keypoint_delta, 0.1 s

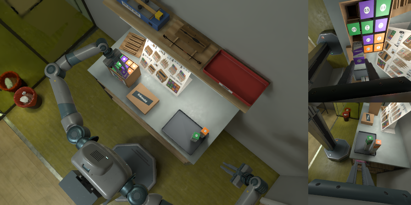R 350 1460 17, -44 82 37, 65 0 76, 16. L -290 1479 661, 38 86 -33, 65 0 76, 41. Base. Camera 1723, -5 96 28, 100 5 0

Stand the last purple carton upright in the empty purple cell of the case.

R500500500 L500537500496500497502500504 B500500500
